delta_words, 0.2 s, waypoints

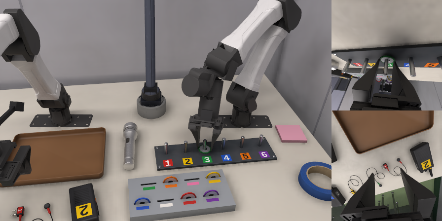R -347 508 487, 6 100 4, 100 -6 0, 68. L 111 602 668, -13 86 -49, 96 0 -27, 36. Camera 627, 0 58 81, 100 1 0

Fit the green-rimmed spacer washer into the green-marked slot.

R right 23 up 8 away 3 tipnear 1 ccw 4 tipright 4 close 37 L left 1 up 21 near 1 tipleft 1 close 5
